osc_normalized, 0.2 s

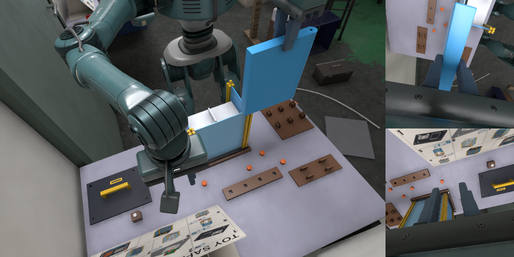R 606 -275 331, 0 0 -100, -6 -100 0, 32. L 450 30 463, 1 1 -100, -100 0 -1, 25. Base. Camera 797 -276 768, -57 13 -81, 35 93 -10

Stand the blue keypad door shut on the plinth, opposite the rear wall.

[0.000, 0.000, 0.000, 0.000, 0.000, 0.000, 0.43, -0.225, -0.212, 0.030, 0.000, 0.000, 0.000, 1.00, 0.000, 0.000, 0.000]
